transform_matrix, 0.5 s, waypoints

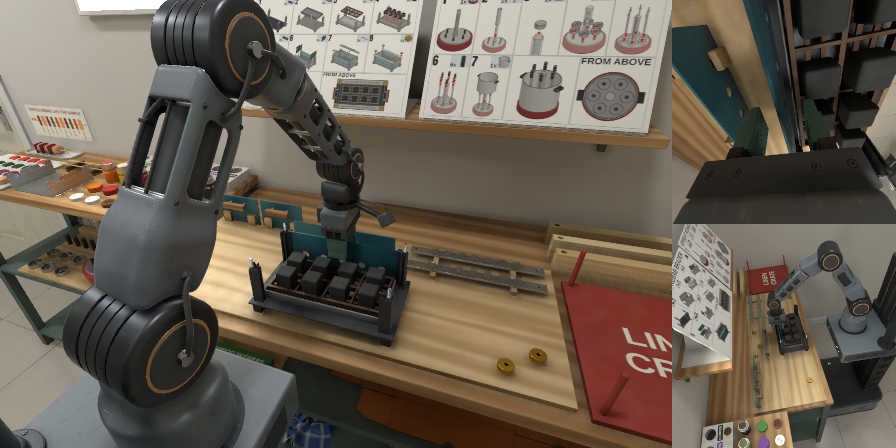R 486 -63 111, 0 0 -100, -100 -2 0, 46. Base. Camera -120 -298 560, 79 32 -52, 36 -93 -3
matrix: 0.016 -1.000 0.002 0.486 -1.000 -0.016 0.000 -0.063 0.000 -0.002 -1.000 0.111; gripper: 0.046
base: 0.000 0.000 0.000

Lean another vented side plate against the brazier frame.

matrix: 0.015 -1.000 0.003 0.495 -1.000 -0.015 0.000 -0.060 0.000 -0.003 -1.000 0.145
